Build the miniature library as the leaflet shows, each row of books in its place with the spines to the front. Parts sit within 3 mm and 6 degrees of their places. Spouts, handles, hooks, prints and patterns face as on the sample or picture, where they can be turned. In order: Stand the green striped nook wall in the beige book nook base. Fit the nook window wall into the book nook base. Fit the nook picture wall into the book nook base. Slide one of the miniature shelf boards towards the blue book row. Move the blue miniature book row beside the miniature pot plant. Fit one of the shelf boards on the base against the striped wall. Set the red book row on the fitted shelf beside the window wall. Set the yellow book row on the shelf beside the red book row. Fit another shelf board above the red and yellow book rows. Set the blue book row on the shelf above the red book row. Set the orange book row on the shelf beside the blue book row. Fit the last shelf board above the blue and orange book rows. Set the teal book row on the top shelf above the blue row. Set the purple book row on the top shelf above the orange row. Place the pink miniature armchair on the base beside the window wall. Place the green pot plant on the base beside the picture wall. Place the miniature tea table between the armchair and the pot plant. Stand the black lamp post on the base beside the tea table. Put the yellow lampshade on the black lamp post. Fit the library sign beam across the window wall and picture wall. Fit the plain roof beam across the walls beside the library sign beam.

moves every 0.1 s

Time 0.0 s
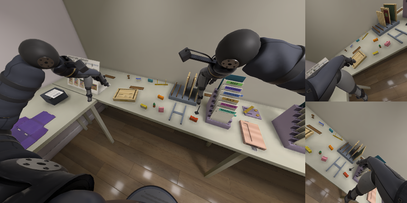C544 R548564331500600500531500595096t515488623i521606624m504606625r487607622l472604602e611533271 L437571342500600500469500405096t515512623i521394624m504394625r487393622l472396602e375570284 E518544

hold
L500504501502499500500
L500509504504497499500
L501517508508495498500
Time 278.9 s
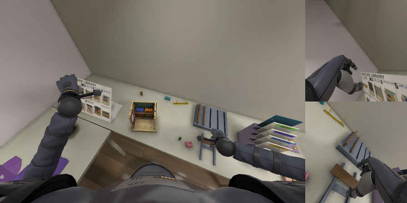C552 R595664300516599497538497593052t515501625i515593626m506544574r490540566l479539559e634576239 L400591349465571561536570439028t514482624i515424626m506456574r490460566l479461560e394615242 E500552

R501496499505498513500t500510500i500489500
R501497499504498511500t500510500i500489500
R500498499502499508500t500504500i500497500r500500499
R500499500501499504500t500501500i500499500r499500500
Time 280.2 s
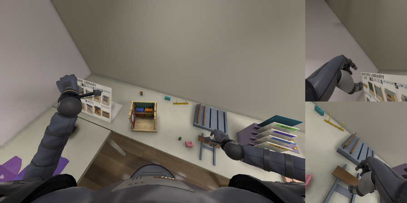C552 R594666300501600502538497592033t515514624i515580625m506543574r490540566l479539560e636569237 L400591349465571561536570439028t514482624i515424626m506456574r490460566l479461560e394615242 E500552

R500520500
R500518500
R500514500
R500508499e498505503
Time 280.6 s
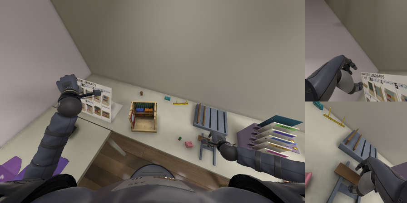C552 R594673300502600502539497592033t515514625i515580625m506544574r490540566l478539560e634576237 L400591349465571561536570439028t514482624i515424626m506456574r490460566l479461560e394615242 E500552

R500503499
hold
Rt500504500i500496500
Rt500505500i500495500
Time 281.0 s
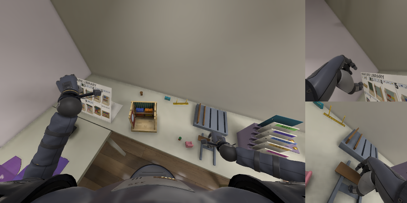C552 R594674300502600502539497592032t515514625i515579625m506544574r490540566l478539560e634576237 L400591349465571561536570439028t514482624i515424626m506456574r490460566l479461560e394615242 E500552

Rt500505500i500495500
Rt500505500i500495500
Rt500504500i500495500
Rt500504500i500495500
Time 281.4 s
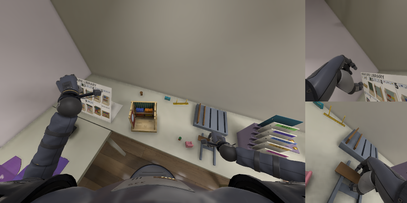C552 R594674300502600502539497592023t515520625i515573626m506544574r490540566l478539560e634576237 L400591349465571561536570439028t514482624i515424626m506456574r490460566l479461560e394615242 E500552

Rt500505500i500495500
Rt500501500i500499500
Rt500505499i500495499m500500499r500500499l501500499
Rt500509498i501490498m500500497r500500497l501500497
Rt500511497i501488497
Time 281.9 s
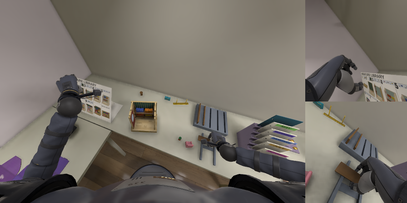C552 R594674300502600502539497592020t515522624i515571626m506544572r490540564l479539558e634576237 L400591349465571561536570439028t514482624i515424626m506456574r490460566l479461560e394615242 E500552

Rm500500497r500500497l501500497
Rt501512497i501487497m500500497r500500497l501501497
Ri501488498m500500497
Rm500500497r500500497l500500498
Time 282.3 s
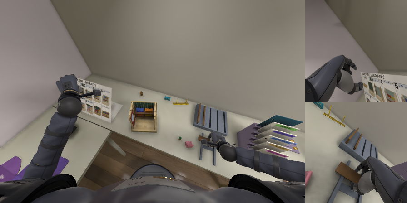C552 R594674300502600502539497592020t515522624i515570625m506544569r490540561l479540555e634576237 L400591349465571561536570439028t514482624i515424626m506456574r490460566l479461560e394615242 E500552

R499498500m500500497l500500498
R498490501t501512498m500500497r500501497l500500498
R493481501
R478478503m500500497r500501498l500501498
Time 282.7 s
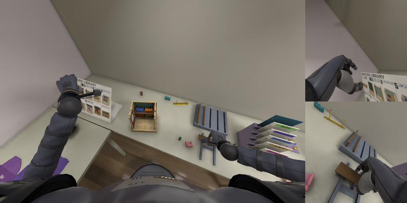C552 R592669300502600502539497592020t515522624i514570626m506544565r490541558l479540553e634574237 L400591349465571561536570439028t514482624i515424626m506456574r490460566l479461560e394615242 E500552

R461478505500499500500
R451479505500497500500
R449480505501495500500i502488497m500501499r500501499l500501499
R448481504501494500500
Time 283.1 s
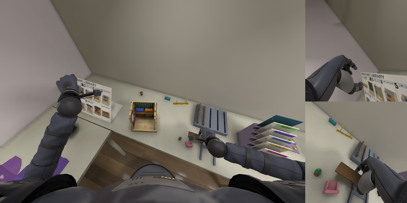C552 R571660302502600503534496594020t515522624i515570625m506544563r490542556l478541551e631584240 L400591349465571561536570439028t514482624i515424626m506456574r490460566l479461560e394615242 E500552

R448482503501494499500e478536517
R447483501500494499500r499502499
R447484500500494500500
R446486497501494500500
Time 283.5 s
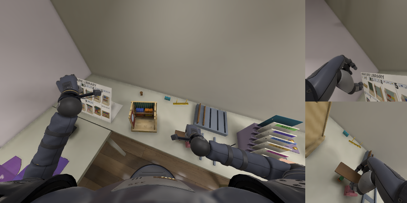C552 R548652303502600504526495596020t515522624i515570625m506545563r490543556l478542551e619600247 L400591349465571561536570439028t514482624i515424626m506456574r490460566l479461560e394615242 E500552

R446488495501495500500e460537519
R446490493501495500500e456534520
R446491493500494500500e453531519
R445492495500494500500e450527518
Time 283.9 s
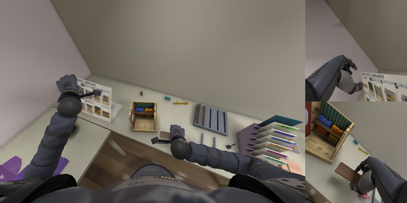C552 R528648301502600505519494598020t515522624i515570625m506545563r489543556l478542551e600615256 L400591349465571561536570439028t514482624i515424626m506456574r490460566l479461560e394615242 E500552

R446492498501494500500e449522519
R446490502501494500500e448516520
R447489507500494500500e448511521
R448488513500495501500e449505523
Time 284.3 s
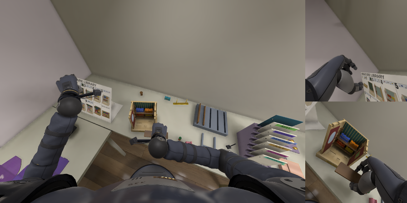C552 R502644302502600506509494599020t515522624i515570625m506545563r489543556l478542551e578622264 L400591349465571561536570439028t514482624i515424626m506456574r490460566l479461560e394615242 E500552

R451488518501495501500
R458489519
R468491516500498500500
R480494511
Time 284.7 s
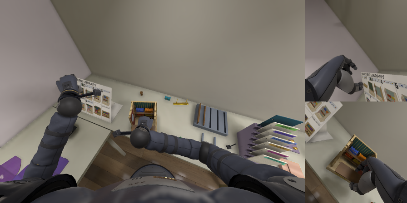C552 R485639309502600507505493600020t515522624i515570625m506545563r489543556l478542551e560622272 L400591349465571561536570439028t514482624i515424626m506456574r490460566l479461560e395615242 E500552

R490496507
hold
hold
R500500500
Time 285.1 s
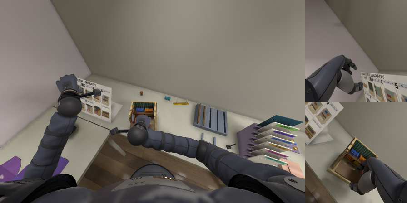C552 R483639311501600507505493600020t515522624i515570625m506545563r489543556l478542551e557621274 L400591349465571561536570439028t514482624i515424626m506456574r490460566l479461560e394615242 E500552

hold
R500500501
R501501506
R502501514501500501500
R502501522e504494510
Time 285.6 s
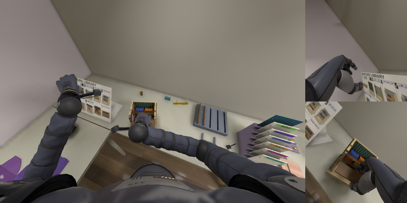C552 R484639315500600508505492600020t515522624i515570625m506545563r489543556l478542551e557621274 L400591349465571561536570439028t514482624i515424626m506456574r490460566l479461560e394615242 E500552

R501500527
R501500531
R501499532
R502500527
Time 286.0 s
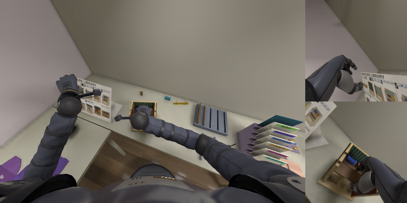C552 R484639328500600507505493600020t515522624i515570625m506545563r489543556l478542551e558618279 L400591349465571561536570439028t514482624i515424626m506456574r490460566l479461560e394615242 E500552

R502500520500500500500
R501500514499500500500
R500499510498500500500
R500500508498500500500
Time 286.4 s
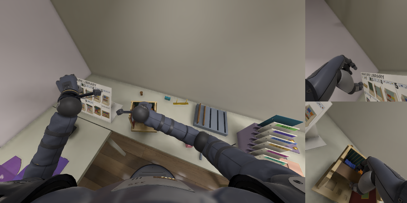C552 R485639334501600505505495600020t515522624i515570625m506545563r489543556l478542551e557616282 L400591349465571561536570439028t514482624i515424626m506456574r490460566l479461560e394615242 E500552

R500500506498500500500
R501500506
R501500507e501496505
R500500506502500500500
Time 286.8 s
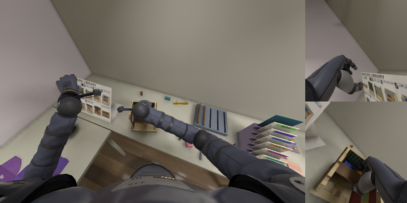C552 R485639337501600504505496600020t515522624i515570625m506545563r489543556l478542551e557615284 L400591349465571561536570439028t514482624i515424626m506456574r490460566l479461560e394615242 E500552

R500500505
R500500503502500500500
hold
hold
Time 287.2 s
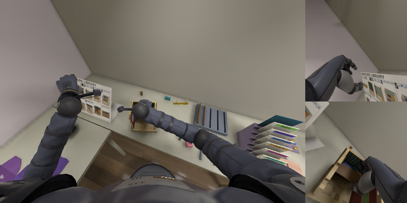C552 R485639338501600506505494600020t515522624i515570625m506545563r489543556l478542551e557615284 L400591349465571561536570439028t514482624i515424626m506456574r490460566l479461560e394615242 E500552

R501500500503500500500t501509498i501491498
R501500500508500500500t500503500i500497500
R500499499513500499500t500499500i500501500
R500497498517500499500t500498500i500502500
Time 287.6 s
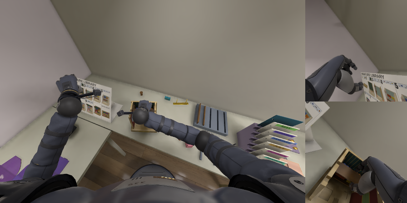C552 R485639338502598520505480598023t515520624i515571626m506545563r489543556l478542551e558616283 L400591349465571561536570439028t514482624i515424626m506456574r490460566l479461560e394615242 E500552

R500496499518500499500t500497500i500503500
R500496500518500500500t500496500i500504500
R500496501517500500500t500498500i500504500m500499504r500499502l500499501e507501498
R500496501514500499500m500500506r500498506l501498505e505499500
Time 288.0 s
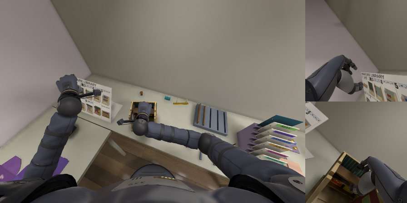C552 R485637339502589545505455589028t515517624i515576626m506544565r490543557l478541551e562617281 L400591349465571561536570439028t514482624i515424626m506456574r490460566l479461560e394615242 E500552

R500498501509500499500m500500506r500499504l501498504
R500499499m500500506r501497504l501499506
R500496495m500499505r501498504
R500490491l500500504
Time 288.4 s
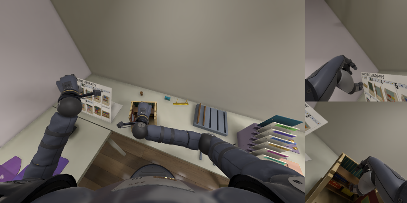C552 R485635338503587549504451587028t515517624i515576626m506543573r491540563l479539558e562617280 L400591349465571561536570439028t514482624i515424626m506456574r490460566l479461560e394615242 E500552

R500488489m500500502r500500502
R500488490r499500502
R500491492
R500494495
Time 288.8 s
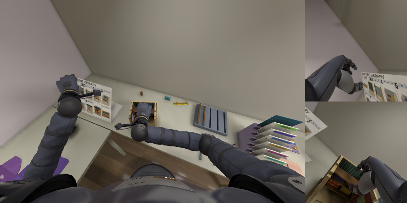C552 R485631334503587549504451587028t515517624i515576626m506543574r490540565l478539559e562617280 L400591349465571561536570439028t514482624i515424626m506456574r490460566l479461560e394615242 E500552

R500498498r500501501
hold
hold
R506493502499501500500t500502500i500498500
R514486505498502500500t501506499i501493499m500500499r500500499l501500499
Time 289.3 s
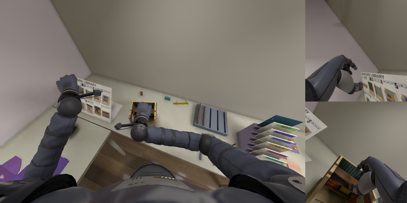C552 R486630334503587549505451587027t515518624i515576626m506543574r490540566l478539560e562617280 L400591349465571561536570439028t514482624i515424626m506456574r490460566l479461560e394615242 E500552

R523478510497503501500t500503500i500496500m500500501r500499500l501500500e513492509
R531474515496504501500t500502500i500497500m500500501r500499500e517490512
R537475521496505500500t500506499i500494499m500500499r500500499l500500499e520489511
R539480525496506500500t500501500i500498500m500501500r500501500l500500501e521489509
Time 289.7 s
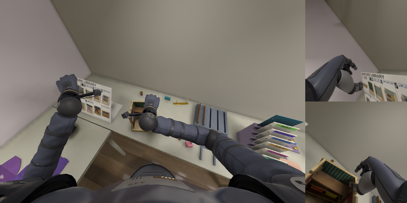C552 R498620340505590544510456589020t515522624i515570625m506543574r490540566l479539559e569613284 L400591349465571561536570439028t514482624i515424626m506456574r490460566l479461560e394615242 E500552

R538491530495506501500t500504499i500495499m500500499r500501499l500500499e522489506
R536503535495506501500t500498501i500503501m500500501r500500501l500500501
R531515537495505500500
R526524537496505501500
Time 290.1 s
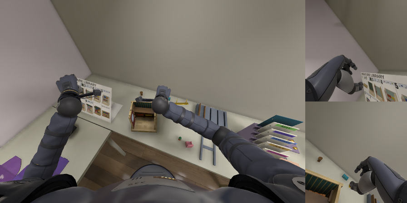C552 R513620354507593536518463591019t515523624i515570626m506543574r490540566l479539560e577610286 L400591349465571561535570439028t514482624i515424626m506456574r490460566l479461560e394615242 E500552

R522529537496506501500
R520533536496506501500e501497503
R518534535496505501500e498496505
R517535535496505501500e494497506
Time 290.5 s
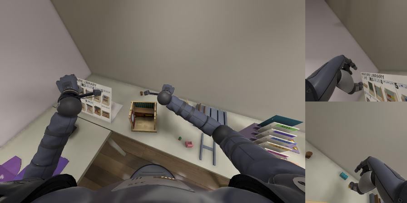C552 R523634370509595529526469591020t515522625i515571626m506543574r490540566l478539560e578608287 L400591349465571561536570439028t514482624i515424626m506456574r490460566l479461560e394615242 E500552

R516536534496505502500e489498507
R515537534496505502500e486497508
R514537533497505501500e482495510
R512536532498504501500e480494512
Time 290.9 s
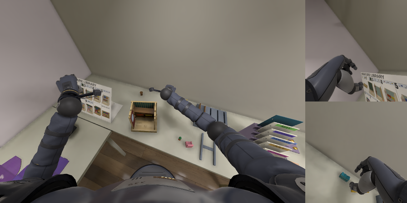C552 R530650384509597522534476591020t515522625i515571626m506543574r490540566l478539560e572607291 L400591349465571561536570439028t514482624i515424626m506456574r490460566l479461560e394615242 E500552

R510531527499502501500
R508524520
R505515513
R502508507
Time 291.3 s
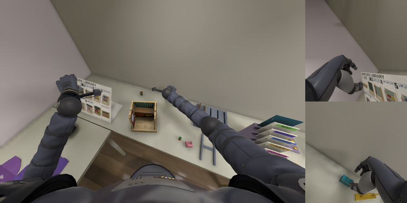C552 R533660393508597521536478591020t515522625i515571626m506543574r490540566l478539560e565604294 L400591349465571561536570439028t514482624i515424626m506456574r490460566l479461560e394615242 E500552

hold
R499501500
hold
hold
